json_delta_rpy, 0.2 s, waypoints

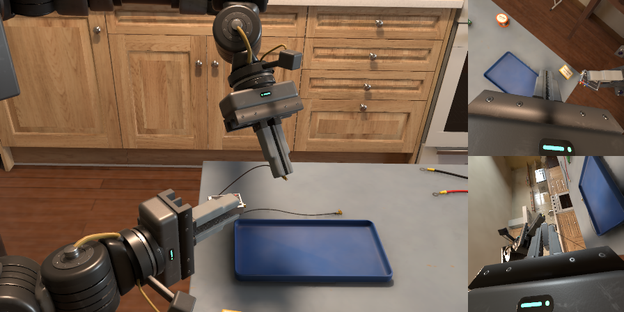R 628 236 185, 9 100 0, 0 0 -100, 11. L 631 341 203, 64 -19 -74, -28 -96 1, 3. Camera 972 -104 582, -59 60 -54, 71 71 2

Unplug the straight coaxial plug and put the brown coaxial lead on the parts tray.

{"right": {"position": {"x": -0.2, "y": 0.0, "z": 0.2}, "rotation": {"roll": 0.0, "pitch": -0.1, "yaw": 0.0}, "grip": 0.00}, "left": {"position": {"x": 25.4, "y": 25.8, "z": -1.2}, "rotation": {"roll": 0.4, "pitch": 0.3, "yaw": 9.5}, "grip": 0.00}}
